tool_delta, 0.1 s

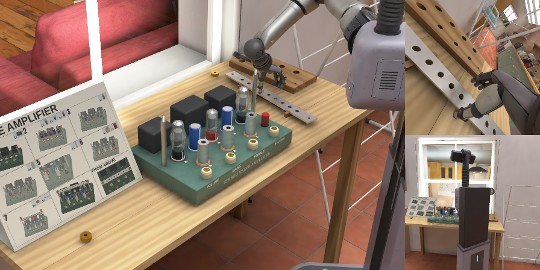R 252 1028 1918, 0 100 0, 78 0 62, 68, tips 13 -1 104, 18 80 106, 3 80 105, -10 80 102. Base. Camera 1080, 1 54 84, 100 -2 0

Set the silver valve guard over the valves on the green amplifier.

R501500515500500500491t500506500i500498500m500495500r500495500 B500500500
